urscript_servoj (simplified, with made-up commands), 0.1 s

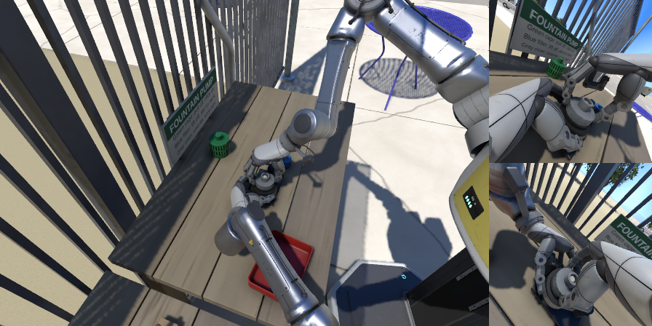R joints 112 61 -138 129 29 -44 122, 600 -191 67, 0 2 -100, 100 3 0, 50, tips 13 15 134, 26 81 136, 7 82 135, -11 47 60. L joints 57 17 -49 74 109 -50 14, 603 -185 34, -66 -63 -41, -69 73 0, 69, tips 12 -9 134, 26 -94 136, 7 -93 135, -11 -47 60. Torso joints 675. Camera 604 348 729, 7 -67 -74, -100 -9 -1
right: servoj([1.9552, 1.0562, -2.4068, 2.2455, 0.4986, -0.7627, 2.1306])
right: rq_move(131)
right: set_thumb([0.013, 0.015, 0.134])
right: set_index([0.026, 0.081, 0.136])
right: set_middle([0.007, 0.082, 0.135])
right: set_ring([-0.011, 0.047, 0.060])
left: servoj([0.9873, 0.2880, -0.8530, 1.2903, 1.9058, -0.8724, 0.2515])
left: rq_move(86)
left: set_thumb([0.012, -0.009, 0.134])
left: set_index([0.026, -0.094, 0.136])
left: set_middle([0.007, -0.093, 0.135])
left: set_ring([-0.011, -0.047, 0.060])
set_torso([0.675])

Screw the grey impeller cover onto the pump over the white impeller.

right: servoj([1.8797, 1.0134, -2.2320, 2.2839, 0.7398, -1.0823, 2.2664])
right: rq_move(168)
right: set_thumb([0.015, 0.051, 0.125])
right: set_index([0.024, 0.062, 0.130])
right: set_middle([0.006, 0.063, 0.129])
right: set_ring([-0.011, 0.046, 0.060])
left: servoj([0.9857, 0.2884, -0.8531, 1.2932, 1.9049, -0.8691, 0.2517])
left: rq_move(122)
left: set_thumb([0.011, -0.046, 0.127])
left: set_index([0.025, -0.076, 0.135])
left: set_middle([0.007, -0.074, 0.131])
left: set_ring([-0.011, -0.046, 0.060])
